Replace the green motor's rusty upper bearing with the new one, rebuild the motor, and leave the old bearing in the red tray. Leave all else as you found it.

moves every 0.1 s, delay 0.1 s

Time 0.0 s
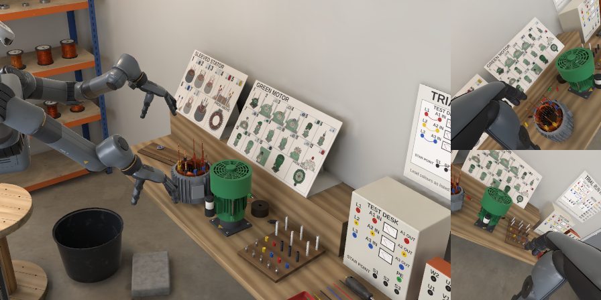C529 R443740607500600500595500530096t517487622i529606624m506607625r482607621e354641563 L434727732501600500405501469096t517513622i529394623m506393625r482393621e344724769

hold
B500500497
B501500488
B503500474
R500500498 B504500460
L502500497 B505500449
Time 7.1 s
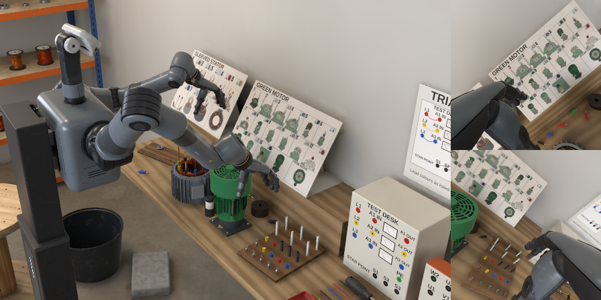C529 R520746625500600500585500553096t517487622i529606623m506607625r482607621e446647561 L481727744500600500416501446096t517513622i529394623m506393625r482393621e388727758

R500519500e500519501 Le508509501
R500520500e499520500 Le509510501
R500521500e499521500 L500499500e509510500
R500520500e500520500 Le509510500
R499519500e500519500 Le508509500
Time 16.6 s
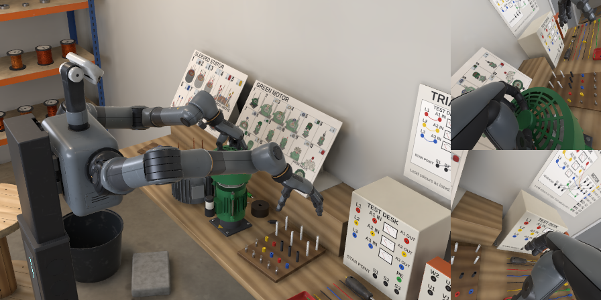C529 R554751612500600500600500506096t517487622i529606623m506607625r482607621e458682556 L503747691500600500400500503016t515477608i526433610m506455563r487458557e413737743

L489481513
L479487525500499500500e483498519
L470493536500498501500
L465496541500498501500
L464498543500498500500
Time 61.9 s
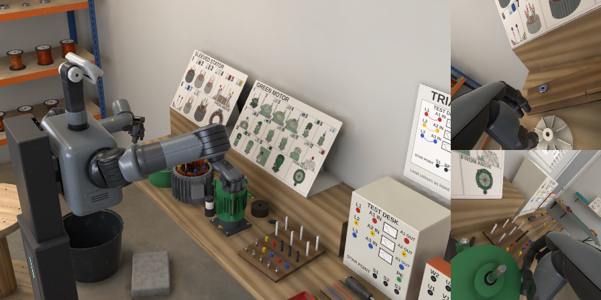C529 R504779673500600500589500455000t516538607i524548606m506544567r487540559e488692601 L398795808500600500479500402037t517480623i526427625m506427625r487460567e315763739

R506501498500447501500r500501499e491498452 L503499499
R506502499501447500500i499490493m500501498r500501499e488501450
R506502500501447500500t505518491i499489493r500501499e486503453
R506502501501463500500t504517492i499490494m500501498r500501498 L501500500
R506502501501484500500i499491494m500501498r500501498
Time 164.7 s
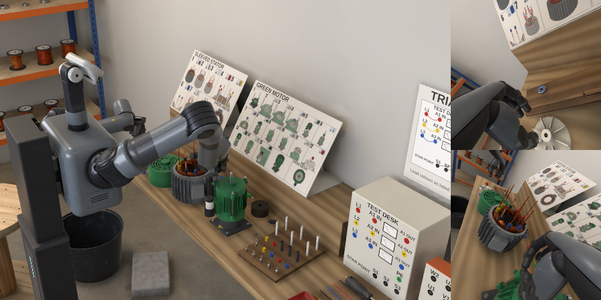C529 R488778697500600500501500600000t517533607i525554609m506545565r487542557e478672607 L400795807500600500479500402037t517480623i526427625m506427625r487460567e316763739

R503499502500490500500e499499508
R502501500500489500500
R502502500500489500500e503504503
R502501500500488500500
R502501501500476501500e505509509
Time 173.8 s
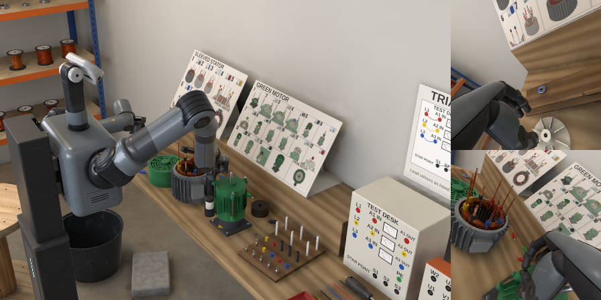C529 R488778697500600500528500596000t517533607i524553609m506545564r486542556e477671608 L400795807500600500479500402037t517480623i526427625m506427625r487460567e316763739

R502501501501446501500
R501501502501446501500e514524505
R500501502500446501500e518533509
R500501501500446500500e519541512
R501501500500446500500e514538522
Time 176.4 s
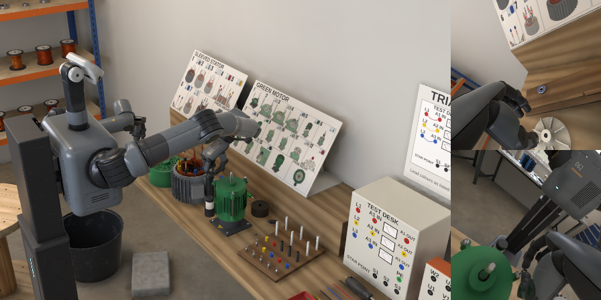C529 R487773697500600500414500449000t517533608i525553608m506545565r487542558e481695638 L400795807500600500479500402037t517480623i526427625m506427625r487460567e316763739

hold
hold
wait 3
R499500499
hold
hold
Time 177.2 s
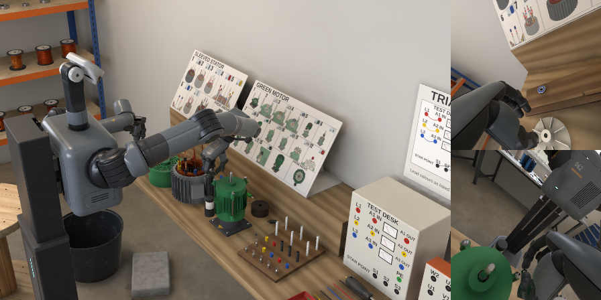C529 R487773696500600500414499449000t517533608i525553608m506545567r487541559e481695637 L400795807500600500479500402037t517480623i526427625m506427625r487460567e316763739

hold
R512489485500502500500
R525480469500504500500
R531481459500508500500
R530489457500511500500e507488464
R531494457500512500500e508495462
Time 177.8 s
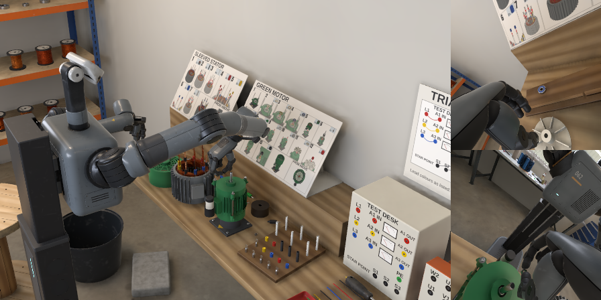C529 R495767686500600500411500455000t517533608i525553608m506545567r487541559e484691627 L400795807500600500479500402037t517480623i526427625m506427625r487460567e316763739

R530496458500512500500e508502461
R530498458499512500500e506505464
R531499457499513500500e503503468
R530503458500514500500e502505471
R526507462500516500500e503512471
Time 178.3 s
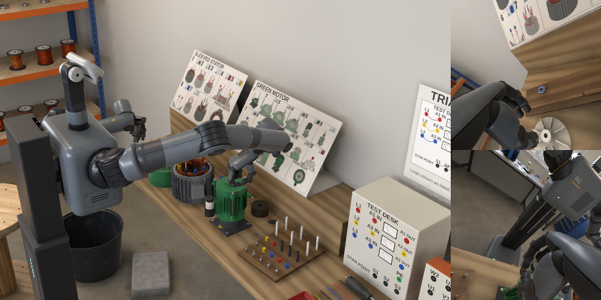C529 R513765660500600500402500480000t517533608i525553608m506545567r487541559e488691604 L400795807500600500479500402037t517480623i526427625m506427625r487460567e316763739

R518511475499522500500t501504498i500498499e502514473
R510513488499529499500m500499501r500500501e500509476
R503516496499532499500e498505477
R501518498500533500500
R500520499501533500500i500497498m500500499r500500499e496510472
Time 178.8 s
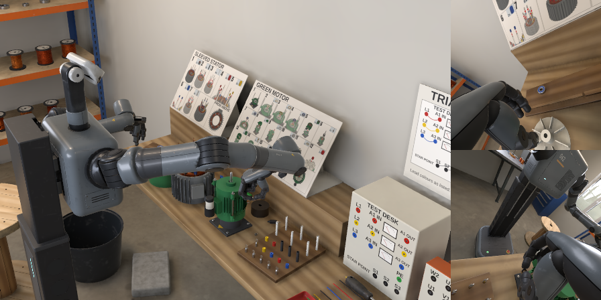C529 R520772651500600499404500528000t517533607i525554609m506544567r487541560e487696591 L400795807500600500479500402037t517480623i526427625m506427625r487460567e316762739

R500521500501533500500t501505498i500496498e495510472
R499522501500534500500m500501498r500501498
R499522502500534499500t501506497i499495497m500501498r500501498
R499522502501533499500m500501498
R499521502501532499500m500500498
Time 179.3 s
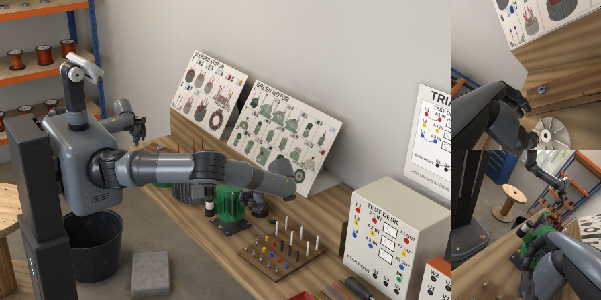C529 R520784651500600499439501579000t517534607i525554609m506545565r487542558e484699577 L400795807500600500479500402037t517480623i526427625m506427625r487460567e316762739

R499522501500533500500t501507497i499493496r500501499
R499522501500533500500
R498522501500533499500
R498522503501532499500
R498523504501533499500
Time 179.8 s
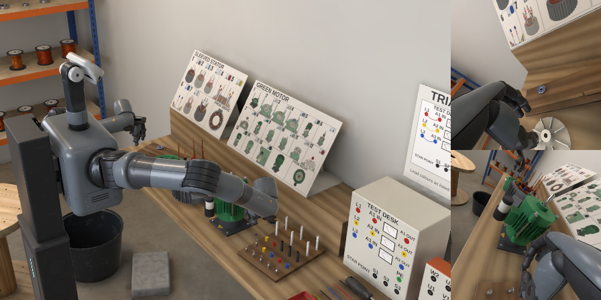C529 R520796652500600499495501600000t517534607i525554609m506545564r486543557e480701570 L400795807500600500479500402037t517480623i526427625m506427625r487460567e316762739

R497525505500533499500
R496526509500533499500
R495528512500533500500
R495528513500532500500e514504529
R495528512499531499500e512514522
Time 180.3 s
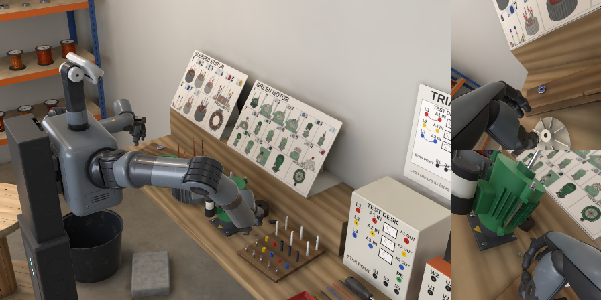C529 R518810656499600501554500584000t517534607i525554609m506545564r486543557e484700578 L400795807500600500479500402037t517480623i526427625m506427625r487460567e316762739

R494528508499524499500e510523516
R495526506499516499500e508525511
R498518504500508499500t502506498i500494497e504520504
R499512501i500493496e501514499
R500508500i500494497e500509497
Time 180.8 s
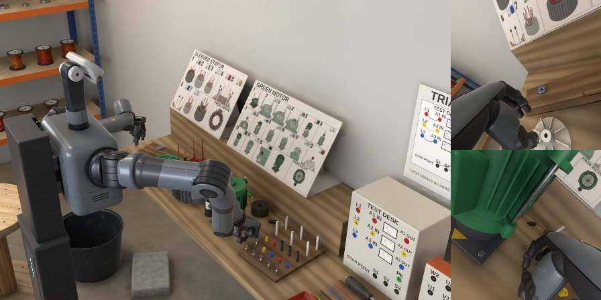C529 R517822660500600500579500562000t517534608i525554609m506545564r486543557e488711583 L400795807500600500479500402037t517480623i526427625m506427625r487460567e316763739

R500506500t501504498i500496497e500508499
R500504501i500497498m500500502r500499501e500505498
Rr500499502e500502499
Rt501504499i500496498m500500503
Rr500499502
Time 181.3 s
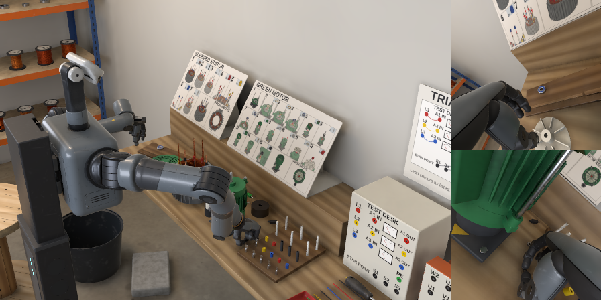C529 R517824660500600500578500562000t517533608i525554609m506545565r487542558e488713582 L400795807500600500479500402037t517480623i526427625m506427625r487460567e316763739

Rt501503499i500497498
Rt500501500i500499500m500500499r500500499
Rt500499500i500501500
Rt500498500i500502500
Rt500497500i500503500
Rt500497500i500503500
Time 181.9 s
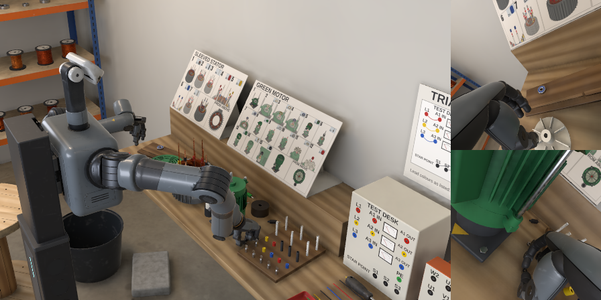C529 R517825660500600500578500562002t517532608i525555609m506545566r487542558e488713582 L400795807500600500479500402037t517480623i526427625m506427625r487460567e316763739

Rt500495500i501508500m500499504r500499504
Rt500498500m500500506r500499505
Rm500499507r500499505
Rt500501500m500500505r500499505
R500499500m500500503r500499504
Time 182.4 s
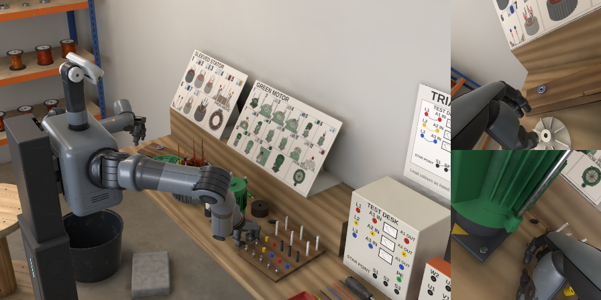C529 R517824660500600500578500562008t517529608i525563609m506543573r487541564e488713582 L400795807500600500479500402037t517480623i526427625m506427625r487460567e316763739

R500494500m500500502e498500494
R500486500e496497490
R503474503500502500500m500500501e496487491
R505462507500503500500e495481492
R507455511499505500500
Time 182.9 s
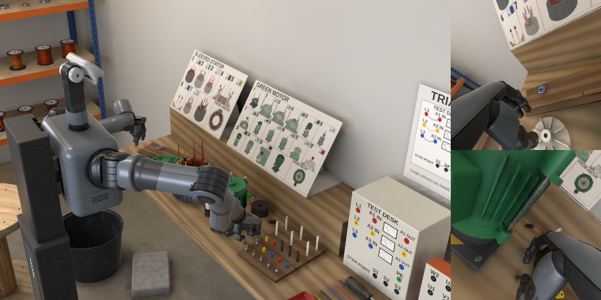C529 R518814661500600501580499560008t517529608i525563609m506544575r487540566e486708578 L400795807500600500479500402037t517480623i526427625m506427625r487460567e316763739

R509452513499506500500
R510449515500506500500
R510450514500506500500
R510449514499507500500e495472506
R509450514499507500500e495473508
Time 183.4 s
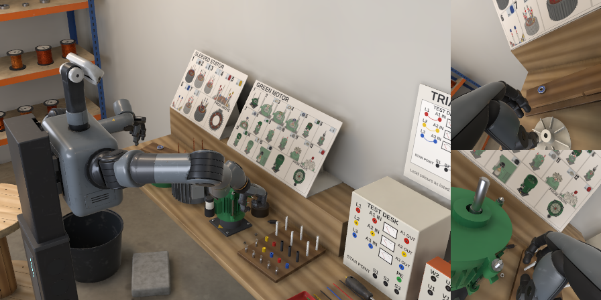C529 R522790668500600500586500552008t517529608i525563609m506544575r487540566e484697578 L400795807500600500479500402037t517480623i526427625m506427625r487460567e316763739

R509452515500508500500e496477511
R507459515500511500500
R503476516499520500500
R498492518499529500500
R494500519499533500500e508495544
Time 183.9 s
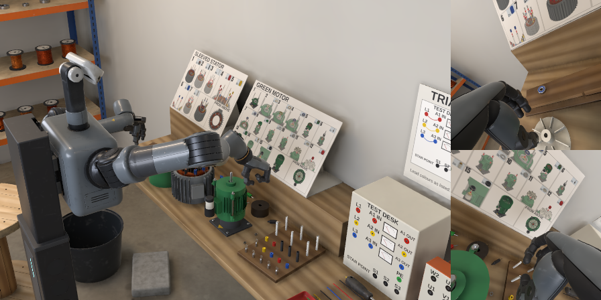C529 R525770677500600500598500521008t517529608i525563609m506544575r487540566e484686589 L400795807500600500479500402037t517480623i526427625m506427625r487460567e316763739

R492501519500534499500e506496547
R492500518500534499500e504499547
R492500517499533499500e501501547
R492500518499533500500e499504547
R492500518500533500500e497507545
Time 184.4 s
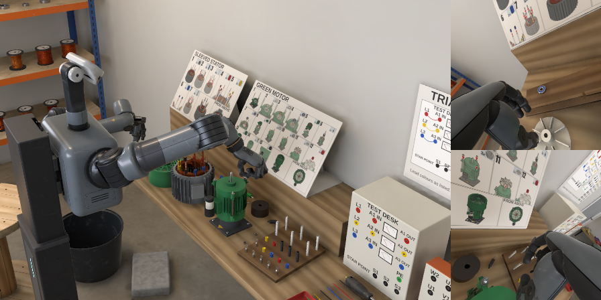C529 R521770687500600500592500460008t517529608i525563609m506544575r487540566e485686614 L400795807500600500479500402037t517480623i526427625m506427625r487460567e316763739

R492500518500533500500e495509543
R492501518499533500500e491509544
R492500518499534500500e489511543
R493501517499532500500e489515538
R495507512500522500500
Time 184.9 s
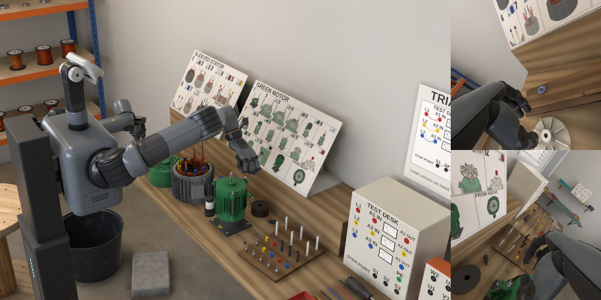C529 R517770696500600500551500414008t517529608i525563609m506544575r487540566e481692637 L400795807500600500479500402037t517480623i526427625m506427625r487460567e316762739

R497513506500511499500
R499510501500505499500
hold
hold
hold
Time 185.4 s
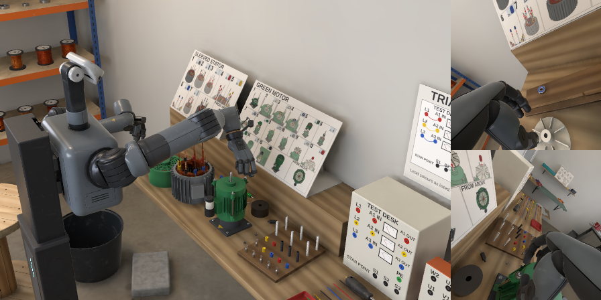C529 R516774698500600500541500409008t517529608i525563609m506544575r487540566e480695641 L400795807500600500479500402037t517480623i526427625m506427625r487460567e316762739

hold
Re499501500 L500499500e500502501
R501499499e499503499 Le501506502
Re499505498 Le501510504
Re499507497 Le501512505
Re499509497 Le501513505
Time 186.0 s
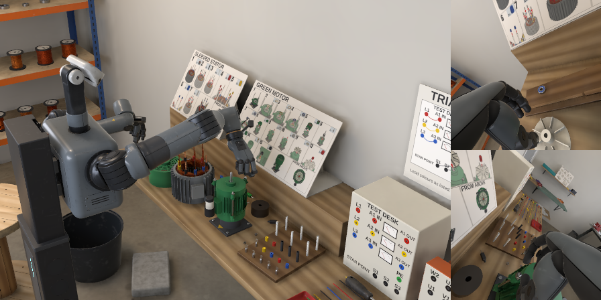C529 R516774698500600500542500409008t517529608i525563609m506544575r487540566e479697640 L400795807500600500479500402037t517480623i526427625m506427625r487460567e316766740

Re499510498 Le502513505
Re498509499 Le502512505
R500500501e498507499 L500500500e502510504
R500501500e499506499 Le501507503
hold
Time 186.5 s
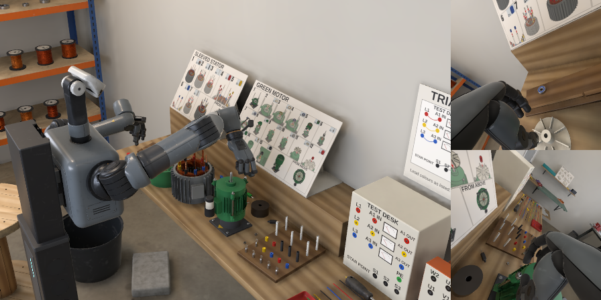C529 R516774698500600500542500409008t517529608i525563609m506544575r487540566e479702639 L400795807500600500479500402037t517480623i526427625m506427625r487460567e317772743

hold
hold
hold
R500504500t500501500i500499500
R500508500t500502499i500498499m500500499
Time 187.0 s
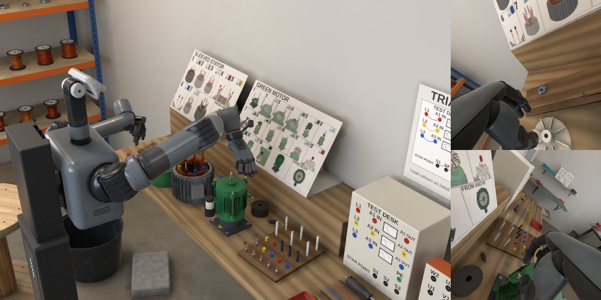C529 R516774698500600500542500409008t517529608i525563609m506544575r487540566e479702639 L400795807500600500479500402037t517480623i526427625m506427625r487460567e317772743

R500509499t500501500i500499500m500501500
R500508499t500501499i500498499m500500499
R500507500t501503499i500496498m500500498r500501498
R500506500t500500501i500500501m500500501r500500501
Rt500499501i500501501m500500501r500500501
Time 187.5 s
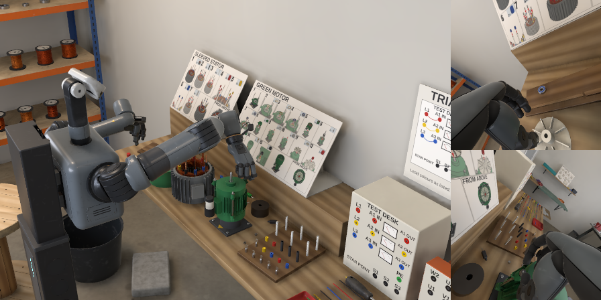C529 R516778698500600500542500409003t518532607i525560608m506544573r487541565e479704639 L400795807500600500479500402037t517480623i526427625m506427625r487460567e317772743

R500501500
Ri500501500
hold
Rt500503500i500497500
Rt500505500i500495500
Rt500505500i500495500
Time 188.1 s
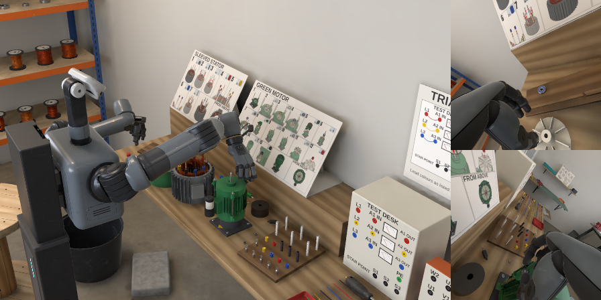C529 R516779698500600500542500409003t517532608i525559609m506544575r487540567e479704639 L400795807500600500479500402037t517480623i526427625m506427625r487460567e317772743

Rt500499500i500495500
Ri500495500
Ri500495500
Rt501504498i500496498
Rt500505498m500500498r500500498
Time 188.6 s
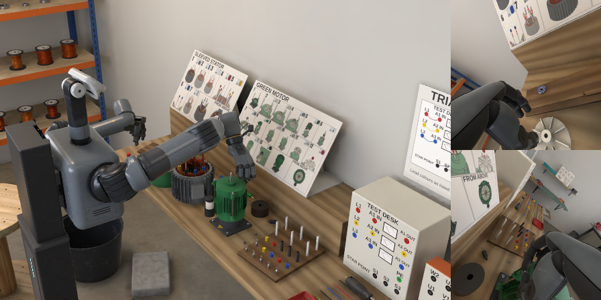C529 R516779698500600500542500409000t517532608i524553609m506544575r487540567e479704639 L400795807500600500479500402037t517480623i526427625m506427625r487460567e317772743

R499500500500499500500t501506498i500497497m500500497
R499501500500493500500t500505499r500500497
R500501499500485501500t500505499i499495497m500500497
R500501499500482501500i499494497r500500498
R500501499500481500500t500506498i499493496m500500498r500501498
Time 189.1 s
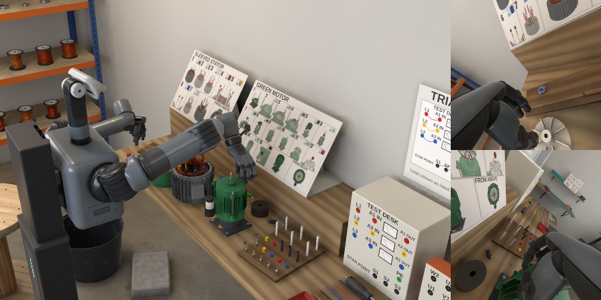C529 R516779698500600500557500418000t517534607i525554609m506544571r487540563e480702636 L400795807500600500479500402037t517480623i526427625m506427625r487460567e317772743

R500501499500481500500e502491488
R500502499500481500500t501507497i499492495
R500502499500481500500t501508497
R500502499500481501500i499491495
R501502499500481501500t501509496i499491494
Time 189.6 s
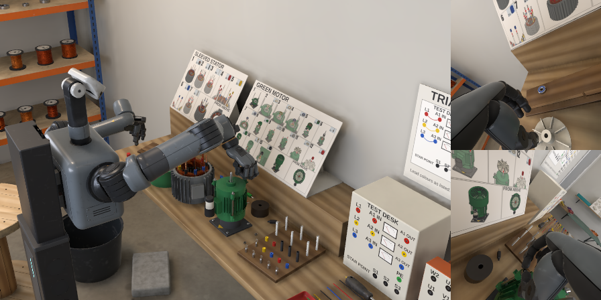C529 R517779698500600500582500442000t517534607i525554609m506544570r487541562e482699629 L400795807500600500479500402037t517480623i526427625m506427625r487460567e317772743

R500502499500482500500i499490494
R500502499500489500500t502510496m500500499r500500499
Rt502511495i499489493
hold
Rt502512495i499488492
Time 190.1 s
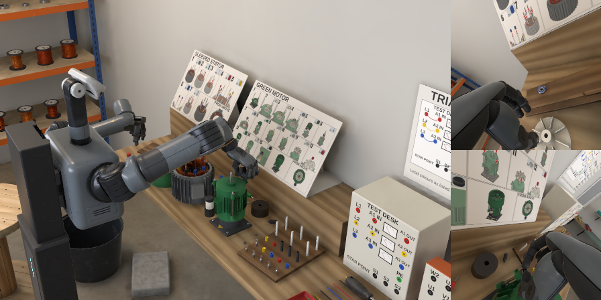C529 R517779698500600500590500457000t517534607i525554609m506544569r487541561e483698624 L400795807500600500479500402037t517480623i526427625m506427625r487460567e317772743

hold
R500502499t502513494i499487491m500500499r500500499
R500502499500495500500t502514494i499486491
R501502499500476500500t503514493i499486490m500500498r500501498e502494482
R502502500500457500500t503515493i499485490m500500498
R502502500500447501500i499485489r500501498
R502503500500445501500t503516492i499484489m500501498e504502455
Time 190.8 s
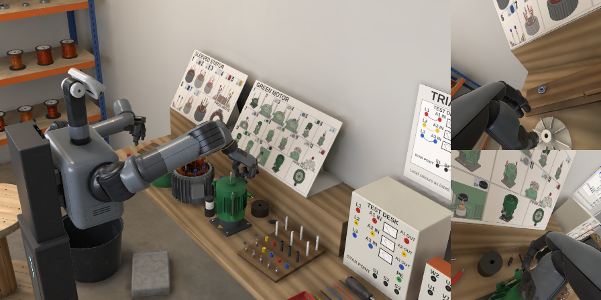C529 R517779698500600500600500499000t517534608i525554609m506544567r487542559e485696612 L400795807500600500479500402037t517480623i526427625m506427625r487460567e317772743

R502503501500445500500i499484488
R501502501500447500500t504517491i499483488m500501498r500500499e500503467
R501502500500454500500
R501502500500463501500r500500499e497494492
R501502500500467501500m500500499
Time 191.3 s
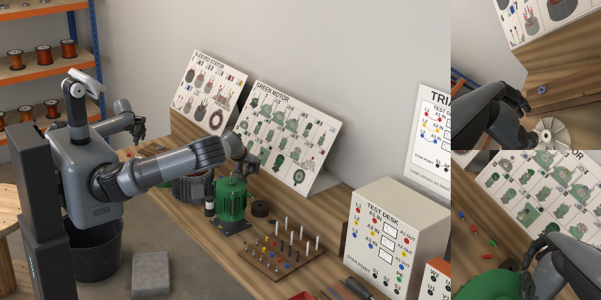C529 R517779699500600500561500579000t517534608i525554609m506545564r487542558e484696598 L400795807500600500479500402037t517480623i526427625m506427625r487460567e317772743

R502502500500469500500
R501502500501470500500e506515497
R501502501500470500500e511530493
R501502501500469500500e513540494
R501502501500464501500e513548500
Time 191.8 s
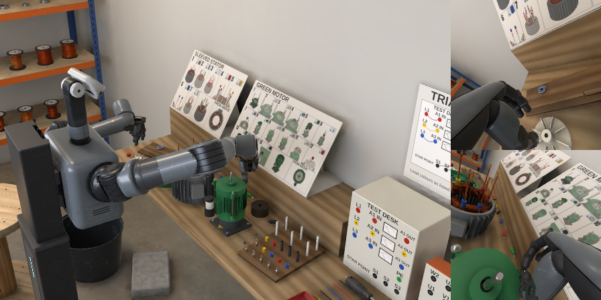C529 R517779700501600499509500600000t517534608i525554610m506545563r486542557e488706596 L400795807500600500479500402037t517480623i526427625m506427625r487460567e317772743

R500501501500457501500e512551512
R500501501501451501500
R500501500501448501500
R500501500500446501500e499517555
R500501500500445501500
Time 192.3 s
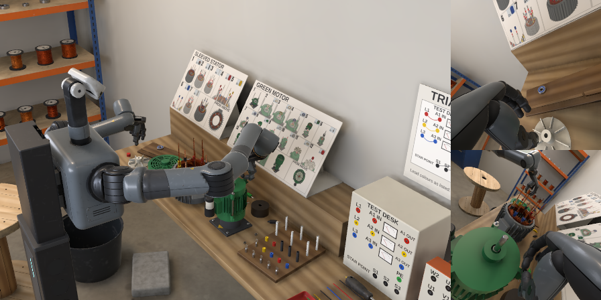C529 R516779699501600500439500579000t517534608i525554610m506545563r486542557e491723606 L400795807500600500479500402037t517480623i526427625m506427625r487460567e317772743

R500501500500444500500e486504570
R500501500500445500500
R500501500500456500500
R500501500499478501500
R500501500499494500500
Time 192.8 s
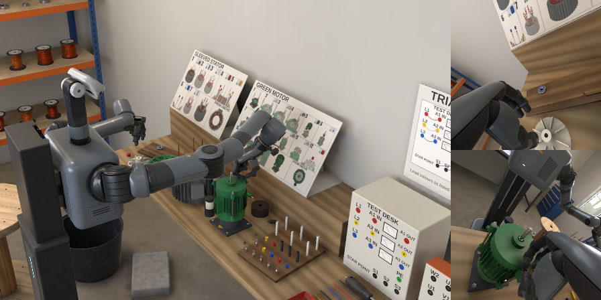C529 R516778699500600501400500492000t517534608i525554610m506545563r486542557e483726640 L400795807500600500479500402037t517480623i526427625m506427625r487460567e317772743

hold
hold
hold
R500501501500501500500t502509496i499491494
Rt500501500i500499500
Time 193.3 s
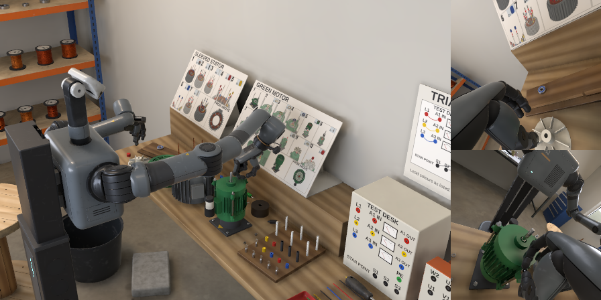C529 R516778699500600500400500491000t517534608i525554610m506545563r486542557e483726640 L400795807500600500479500402037t517480623i526427625m506427625r487460567e317772743

R500501501500501500500t500499500i500501500
R500501501500502500500t500498500i500502500
R500501501500502500500t500497500i500503500
R500501500500505500500t500496500i500503500
R501500500500522500500i500506500m500499504r500499503e512495475
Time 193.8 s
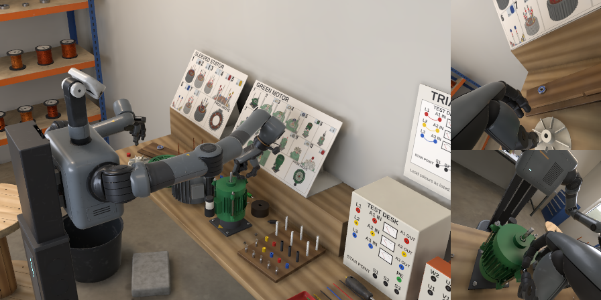C529 R516779699500600500400500494002t517532608i525556610m506545563r486542557e484726639 L400795807500600500479500402037t517480623i526427625m506427625r487460567e317772743

R502500500500541500500t500499500i500505499m500498507r500498506
R502500499500551500500t500501500m500498507r500498507
R501500499500554500500i500501499m500500506r500499506e514493435
R501499500501554500500m500501505r500500504
R501499500501553500500e501481446
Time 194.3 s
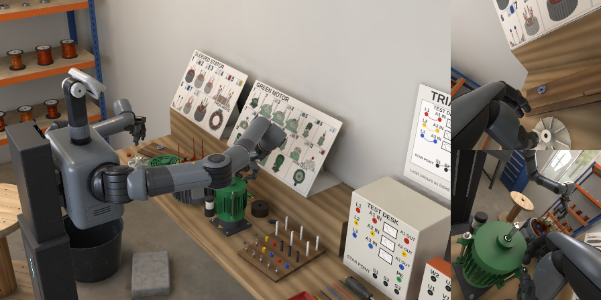C529 R517779700501600499426501567005t517531608i525561609m506543572r487540565e491722609 L400795807500600500479500402037t517480623i526427625m506427625r487460567e317772743

R501499499501549500500m500500502
R501499499501547500500 L500500500
R501500499501543500500e492470479
R501500499501538500500
R501500499500535499500e492474495
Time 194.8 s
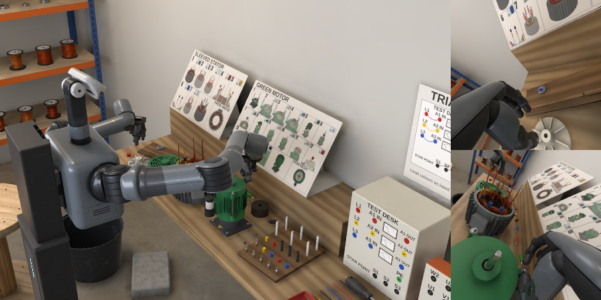C529 R517779699500600499502501600005t517531608i525561609m506544575r487540566e488708595 L400795807500600500479500402037t517480623i526427625m506427625r487460567e317772743

R500500499500534500500
R499500500501534500500e499500495
R500500500501535500500e504517494
R501500499500540500500e506520502
R501500498500546499500
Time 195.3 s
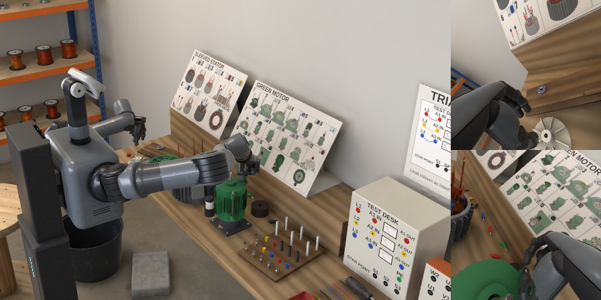C529 R517779699499600500562501578005t517531608i525561609m506544575r487540566e488709594 L400795807500600500479500402037t517480623i526427625m506427625r487460567e317772743

R500500499500551499500
R499499500500552499500e503500537
R499499500499539499500
R500500499499518500500
hold
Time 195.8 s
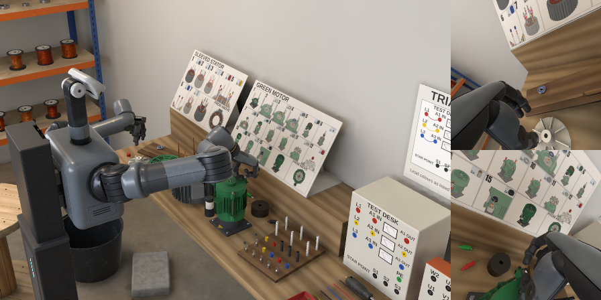C529 R517779699500600501599500513005t517531608i525561609m506544575r487540566e490710605 L400795807500600500479500402037t517480623i526427625m506427625r487460567e317772743

hold
hold
R499500501t500505500i499495500
R499500501500499500500
R500500500500498500500
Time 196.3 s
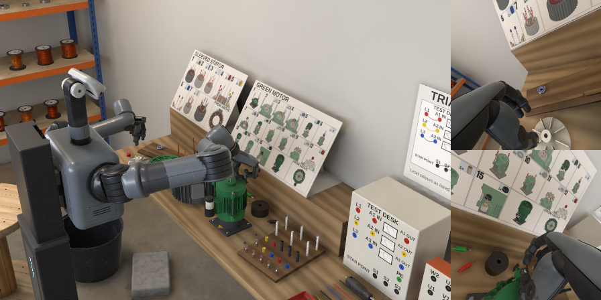C529 R517779698500600500600500510004t517532608i525560609m506544575r487540566e490710606 L400795807500600500479500402037t517480623i526427625m506427625r487460567e317772743

Rt501498500i500495500
R501500500500499500500i500495500
R501500500500498500500t501500499i500500499
R500500500500498500500t501506498i500498498m500500499r500500499
R499500500500495500500t501511496i500495496m500500497r500500497
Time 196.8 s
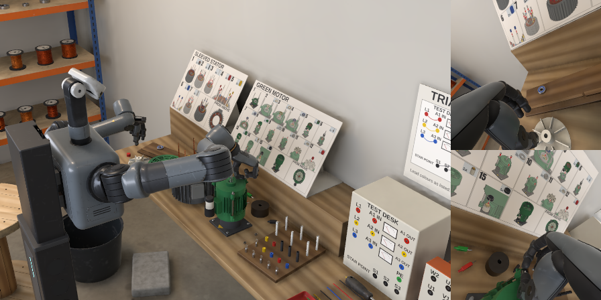C529 R517779698500600500599500513001t517532608i525554609m506544575r487540566e490710606 L400795807500600500479500402037t517480623i526427625m506427625r487460567e317772743

R500500501500478500500t501512495i499491495
R501501501500459500500t501510496m500500497r500500497e498499470
R501501501500450501500t502511495i499490494m500500497r500500497
R501501501500449501500t503511495m500500497
R501501501501454500500m500500497r500500497e496494486
